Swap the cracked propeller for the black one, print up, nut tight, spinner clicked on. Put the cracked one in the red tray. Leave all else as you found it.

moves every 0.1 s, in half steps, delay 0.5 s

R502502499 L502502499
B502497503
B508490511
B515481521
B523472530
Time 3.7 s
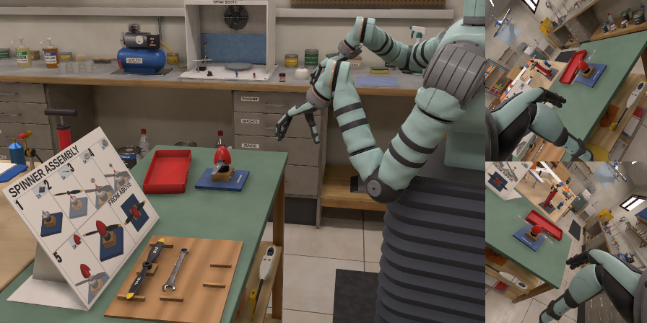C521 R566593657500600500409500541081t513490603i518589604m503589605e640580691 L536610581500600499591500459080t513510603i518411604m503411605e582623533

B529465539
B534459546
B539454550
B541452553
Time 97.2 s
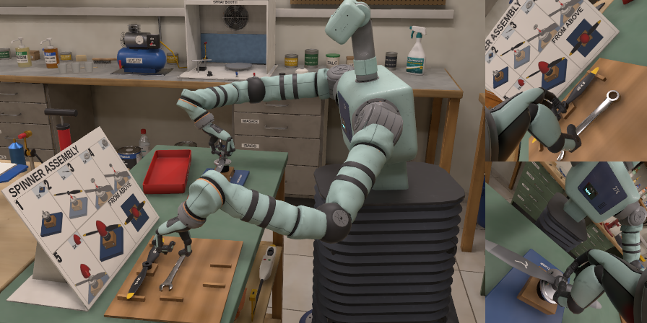C521 R482646643500600500592500461003t516527590i516549592m506537553e511605699 L458656511500600500598500480014t514480591i514442591m505463562e549638513

R502500500500604500500m500499505
R502500500500604500500t499499500m500499506
R502500500498604500500i500501500m500499506
R502500500498606500500m500500505
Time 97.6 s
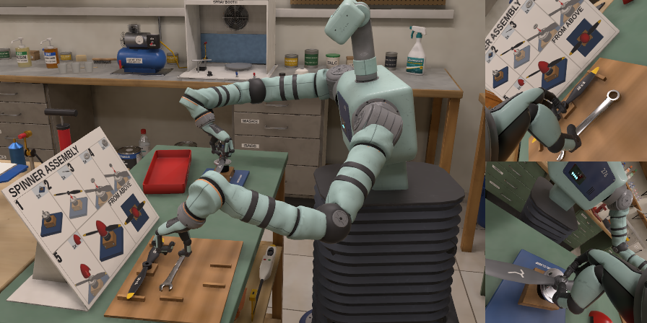C521 R482647643500600500569500428007t516524590i515551592m506537553e514609709 L458656511500600500598500480014t514480591i514442591m505463562e549638513

R504502499498606500500
R504500499498604500500
R504500499498604500500
R504500499500604502500
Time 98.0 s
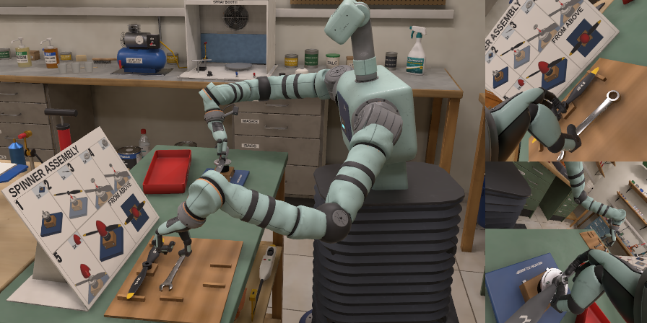C521 R482647644500600501497501400012t515522590i514557592m506536559e522608725 L458656511500600500598500480014t514480591i514442591m505463562e549638513

R503500497500604502500
R503500497500604502500
R505500497502604500500
R505500497502606500500
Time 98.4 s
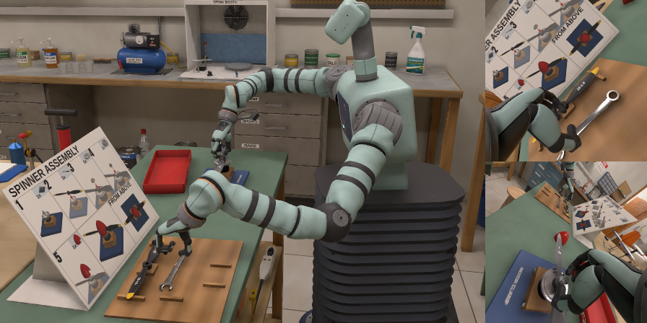C521 R482647644501600500425501433012t515522590i514557592m506536562e524602729 L458656511500600500598500480014t514480591i514442591m505463562e549638513

R503500497504598501500
R503498497504560501500
R503496497502522501500
hold
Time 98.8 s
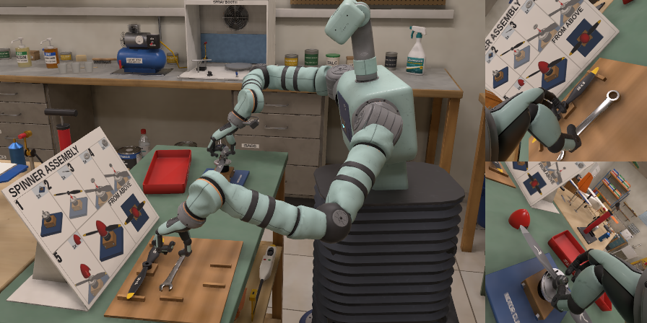C521 R482647644501600499400501507012t515522590i514557592m506536562e516596716 L458656511500600500598500480014t514480591i514442591m505463562e549638513

R502500500
hold
hold
R503500497502498500500t500504501i500495500
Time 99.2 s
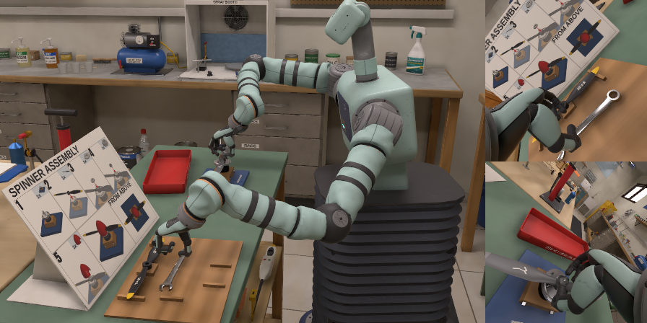C521 R482647644500600499414500552012t515522590i514557592m506536562e512586703 L458656511500600500598500480014t514480591i514442591m505463562e549638513

R503502497502496500500
R503502497500494500500t500504500i501494499
R503500497500490500500i501494500
R503500497500484500500t500502500i501495500
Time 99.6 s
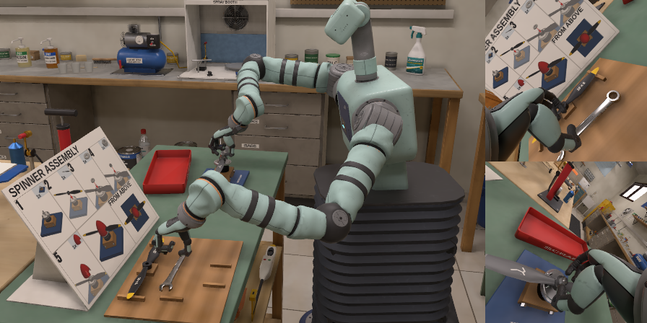C521 R482647644500600500414500552012t515522590i514557592m506536562e512586703 L458656511500600500598500480014t514480591i514442591m505463562e549638513

R501502498500474500500t500502500i500499500
R501502498500444500500t500500499i500498498
R501502498500414500500t500503498i501495497m500500498
R502502500498400500500t501506496i502491495m500500497
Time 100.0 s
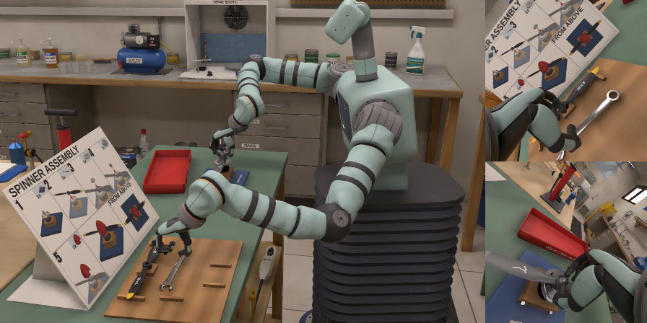C521 R482647644500600500412500547005t515526591i515550592m506536562e512587704 L458656511500600500598500480014t514480591i514442591m505463562e549638513

R501500498498398500500
R503500495499398502500t500507497i501491496m500500497
R503500495499396502500m500500497
R503500497498396500500
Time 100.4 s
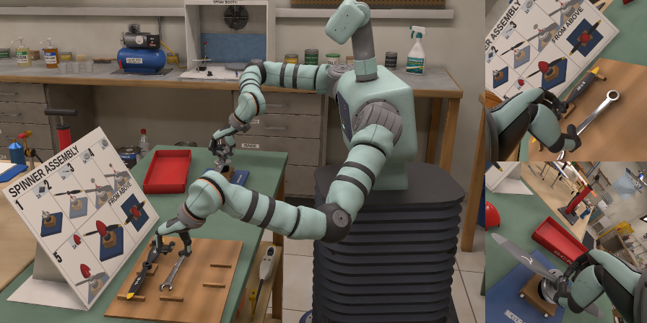C521 R482647644501600501400501507004t515527590i515549592m506536562e516596715 L458656511500600500598500480014t514480591i514442591m505463562e549638513

R501502498498398500500m500500497e508526508
R501502498498398500500
R501502498500398498500
R501500496500398498500t501507497i502491495m500501498
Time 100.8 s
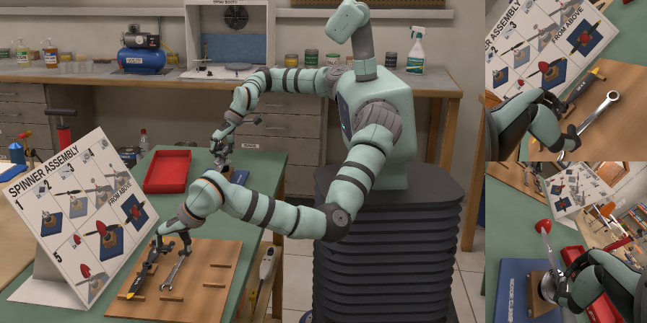C521 R482647644500600501424501435003t515527590i515549592m506536558e523603728 L458656511500600500598500480014t514480591i514442591m505463562e549638513

R503500495500396498500 L502502500
R503502497500396500500
R503502497500398500500
R505502497500396500500
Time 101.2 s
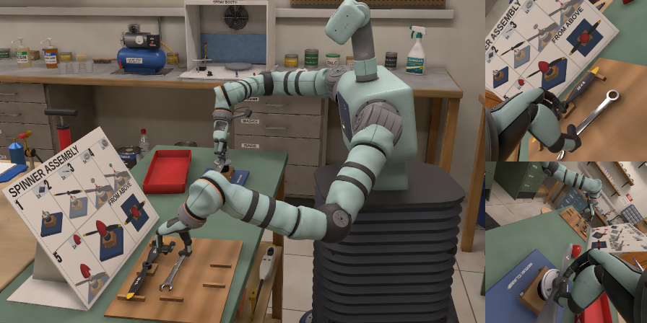C521 R482647644500600501493501400003t515527590i515549592m506536555e522607726 L458656511499600500598501480014t514480591i514442591m505463562e549639513

R503502497500404500500
R503500497502442500500
R501500498502480500500
hold
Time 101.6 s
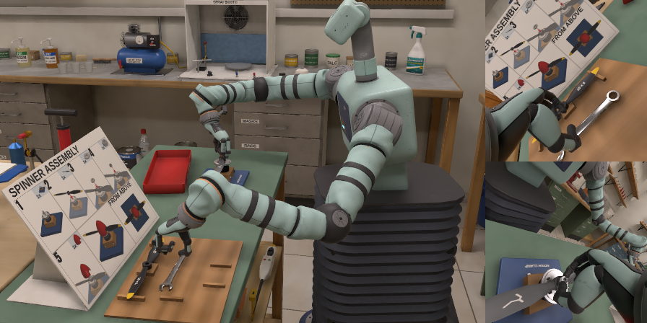C521 R482646643500600500566500425003t515527590i516549592m506537553e515608711 L458656511500600500598500480014t514480591i514442591m505463562e549639513

hold
Rt500505498i501493496
R501502498502504500500t500502499i500497499
R501502498502510500500t500499500i500501500
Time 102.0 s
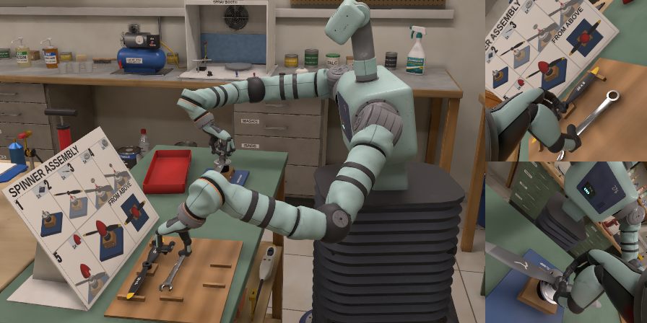C521 R482646643500600499592499462003t516527590i516549592m506537553e511605700 L458656511500600500598500480014t514480591i514442591m505463562e549639513

R501502498500522500500t500498500
R501502498500556500500t500498500i500502500
R501500498502588500500t500497500i500502500
R502500500500600500500t499494501i499507500m500500501
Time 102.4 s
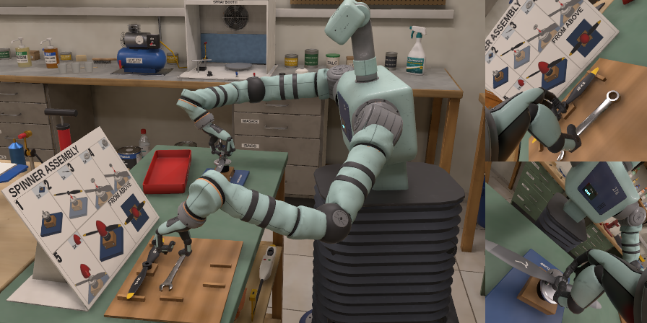C521 R482646643500600499592500461003t516527590i516549592m506537553e511605700 L458656511500600500598501480014t514480591i514442591m505463562e549639513

R502500501498604500500t499495500m500499505
R502500500498606500500t499498500m500500505
R502500500500606500500t499501500i499501499m500500505e537498563
R502500500500604500500t500502500m499500505
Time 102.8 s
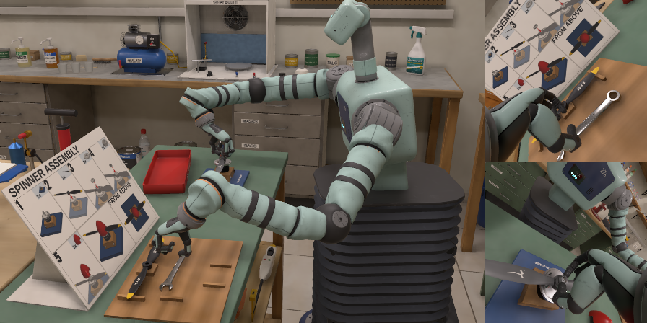C521 R482647643500600500569500428007t515525590i516551592m506537553e514608709 L458656511500600500598500480014t514480591i514442591m505463562e549639513

R504500499498604500500
R504500499498604500500
R504500499498604500500m500500501
R504502499500604502500
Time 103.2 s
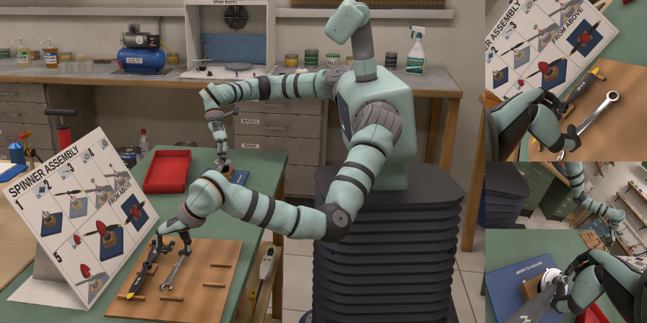C521 R482647644500600501496501400014t514521590i515557592m506537558e522608725 L458656511500600500598500480014t514480591i514442591m505463562e549638513

R503502497500604502500
R503500497500606502500
R503500497502606500500
R505500497502604500500
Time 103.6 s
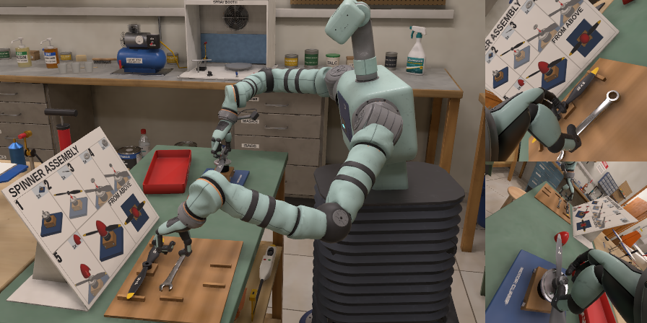C521 R482647644501600500426501433012t515522590i514557591m505537562e524602729 L458656511500600500598500480014t514480591i514442591m505463562e549638513

R505498497504596501500
R503498497504560501500
R503498497504522501500
hold
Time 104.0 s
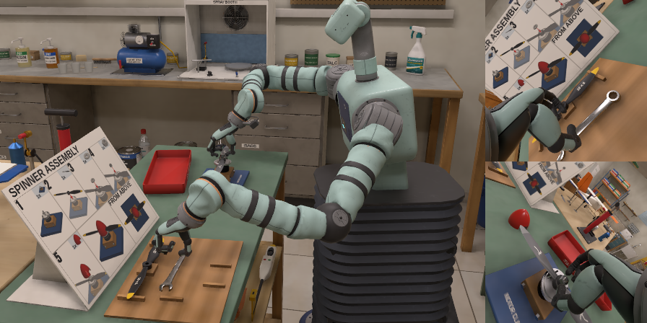C521 R482647644501600499400501507012t515522590i514557591m505536562e516596716 L458656511500600500598500480014t514480591i514442591m505463562e549638513

hold
R501500498500498500500t500502500i500497500
R503500497500496500500t500505500i501495500
R503500497500494500500
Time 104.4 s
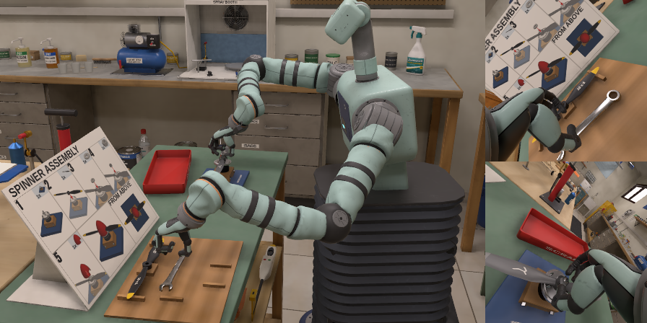C521 R482647644500600500414500552012t515522590i514557591m505536562e512587703 L458656511500600500598500480014t514480591i514442591m505463562e549638513

R503500497500490500500i501495500
R503502497500484500500i500495500
R501502498500474500500t500496500i500495500
R501502498500444500500t500498500i500499500
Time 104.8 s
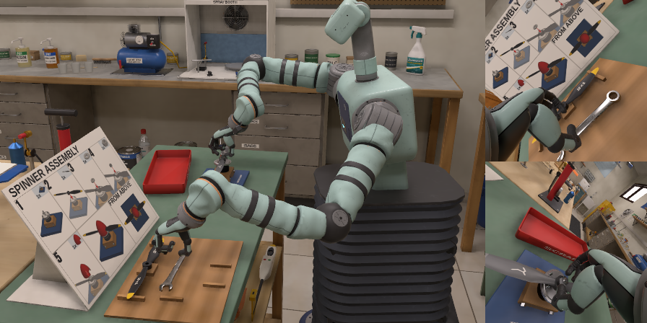C521 R482647644500600500414500550009t515524590i515554592m505536562e512587703 L458656511500600500598500480014t514480591i514442591m505463562e549638513

R501502498500414500500t500502499i501497498m500500499
R503500497500400500500t500507497i501494496m500500497
R503500497500396500500t501508497i502492496
R501500498498396500500t501508497i502491495m500500497
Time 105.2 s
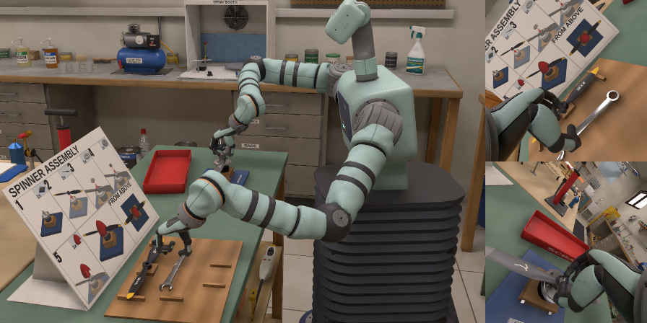C521 R482646644500600500408500539005t515526590i515550592m505536562e513589707 L458656511500600500598500480014t514480591i514442591m505463562e549638513

R501500498498398500500m500500497
R501500498498398500500
R501500496498398500500m500500497
R499500496496398501500t500507497e495534487
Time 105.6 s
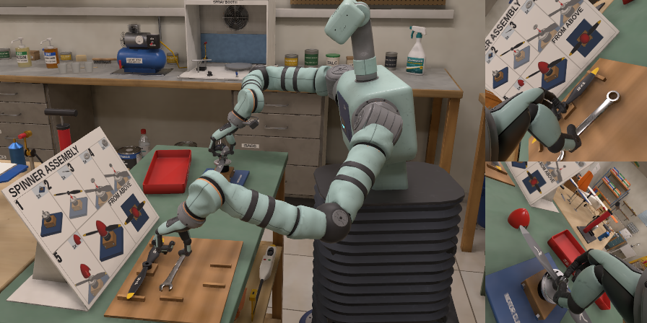C521 R482647644501600501405501468004t515527590i515550592m505537560e520601723 L458656511500600500598500480014t514480591i514442591m505463562e549638513

R499500496498398500500
R501500496498398499500i500492496m500500498
R501498494500396498500
R503498493500396500500
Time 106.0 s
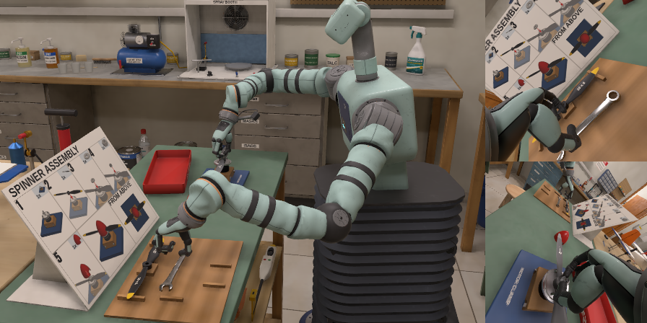C521 R482647644500600502456502410002t516528590i517548591m505537557e524604729 L458656511500600500598501480014t514480591i514442591m505463562e549638513

R503500495500396500500m500501499
R503500495500398498500
R503498495502406500500
R503498495502440500500
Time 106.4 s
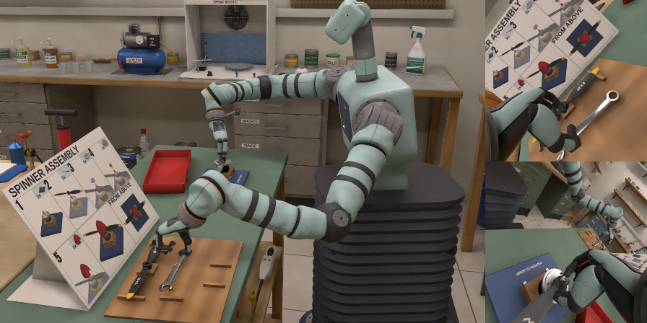C521 R482647644500600500532500405002t516528590i515549592m505537554e519609719 L458656511499600500598501480014t514480591i514442591m505463562e549638513

R503500495502478500500
R503500497
hold
Rt499505498i501493496
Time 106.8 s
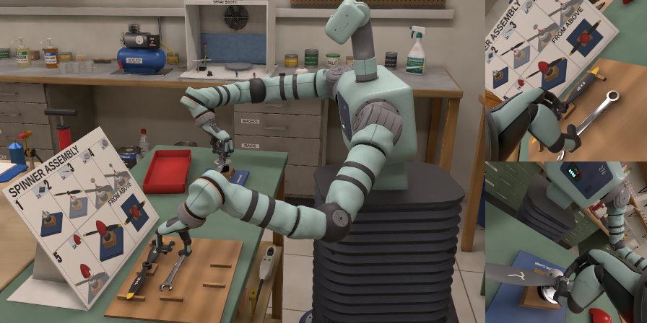C521 R482647643500600499589500454003t516528589i515549592m505538553e512606702 L458656511500600500598500480014t514480591i514442591m505463562e549638513

R503500497500502500500t500502500i501498499
R503500497500504500500t500499500i500501500
R503500497500510500500t500499500
R503500497500522500500t500498500i500502500
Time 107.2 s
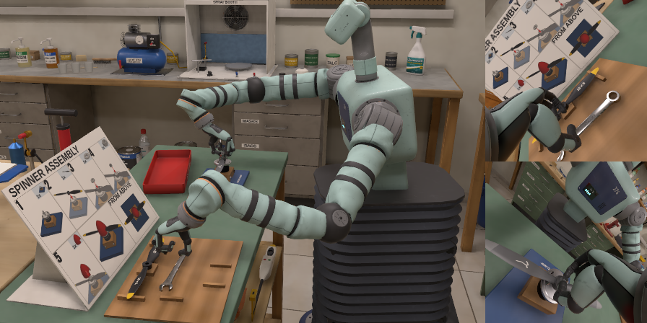C521 R482646643500600500593500462003t516528589i515549592m505538553e511605699 L458656511500600500598500480014t514480591i514442591m505463562e549638513

R501500498502554500500t500497500i500502500
R501502498502588500500t499494501i499507500m500500501
R502502500500602500500t499494500i499506499m500499505
R500500502498604500500t499497500m500499506
R500500500498604500500t500501500m500499506
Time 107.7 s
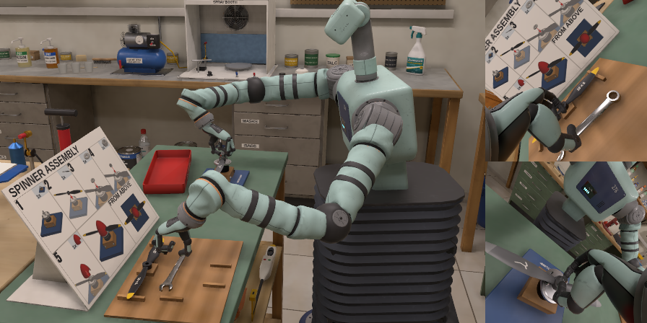C521 R482646643500600499590500457005t516526590i515550592m505538553e512606701 L458656511500600500598500480014t514480591i514442591m505463562e549638513

R502500500498604500500t500502500m500500504e535502564
R502500500499604502500m500500503
R504500499499604502500t499501500
R504500499498604500500
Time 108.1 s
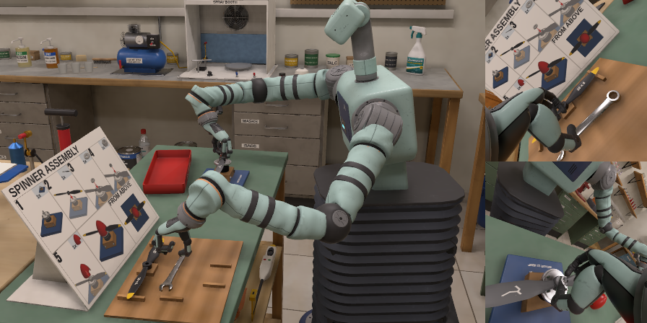C521 R482647643500600501545501411014t515520590i514556592m505537556e518609718 L458656511500600500598500480014t514480591i514442591m505463562e549638513

R504502499500604500500
R504500499500604500500e484490477
R503500497500606500500
R503500497500606502500
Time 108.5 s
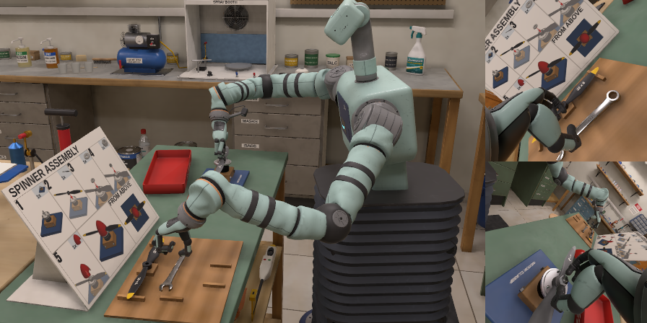C521 R482646644500600501467501406013t515522590i514557591m505536561e524606729 L458656511500600500598500480014t514480591i514442591m505463562e549639513

R503500497502606501500
R503500497502604501500
R505498497504596501500
R504498499504560501500
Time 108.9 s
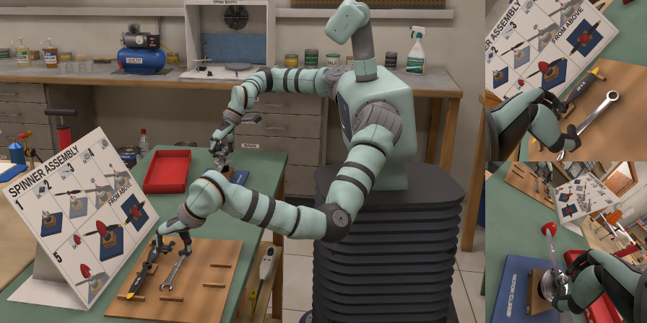C521 R482646644501600500409501458012t514522590i514557591m505536562e521601724 L458656511500600500598500480014t514480591i514442591m505463562e549638513

hold
R502500500502504500500
R502500500
R503500497
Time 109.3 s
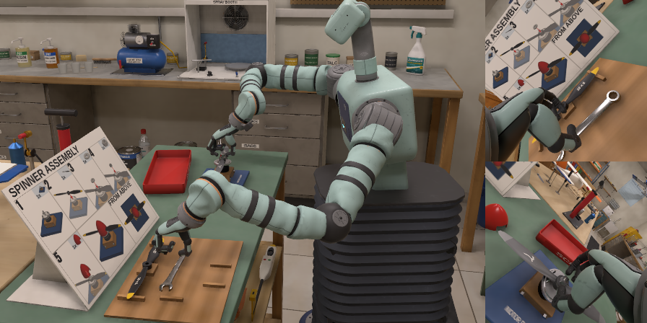C521 R482647644500600499406501535012t514522590i514557591m505536562e513590706 L458656511500600500598500480014t514480591i514442591m505463562e549638513

R503500495500496502500t500502500i500497500
R503500497500476500500t501505500i501495500
R503500497500458500500
R502502500500466500500i501495500
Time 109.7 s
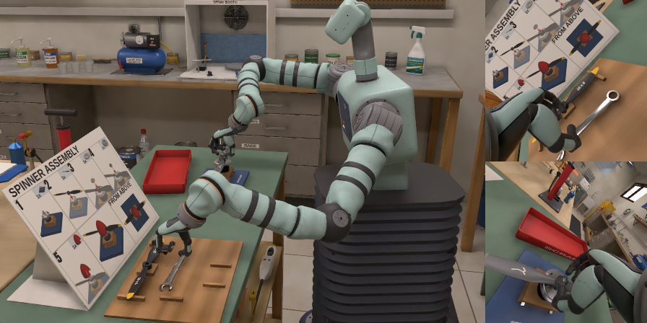C521 R482646645500600500414500552012t514522590i514557591m505536562e512588704 L458656511500600500598500480014t514480591i514442591m505463562e549638513

R502502500500484500500i500495500
R503500497500492500500t499496500i500495500
R503500495500492500500i500495500
R503502497500486500500t500500499i500498499
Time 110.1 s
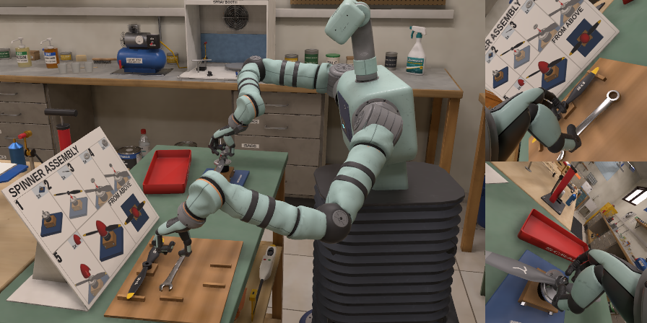C521 R482646644500600500409500541008t514525591i515554591m505536562e513591708 L458656511500600500598500480014t514480591i514442591m505463562e549638513

R503502497500474500500t501506498i501496497m500500499
R503502497500446500500t501509497i501493496m500500497
R503500495500420500500t501508497i502493496
R503500497500408500500i502492496m500500497
